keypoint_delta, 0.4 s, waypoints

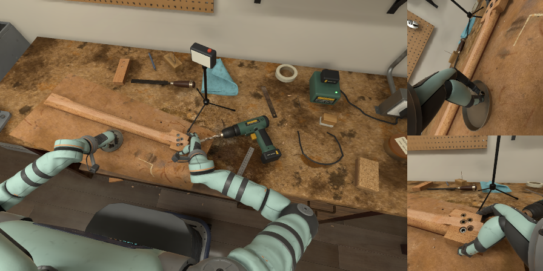R -106 726 333, -64 71 30, 42 -1 91, 67, tips 12 0 104, 18 79 106, 3 79 106. L -383 733 342, -13 98 18, -60 7 -80, 0, tips 12 -31 105, 14 -48 106, 5 -37 60. Base. Camera 750, -3 89 45, 100 4 0

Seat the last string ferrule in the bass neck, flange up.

R500499499506500514494500487t501526499i499481501m501491499 L500490500499499499499499499t501497499i500503499m500500500 B500500500
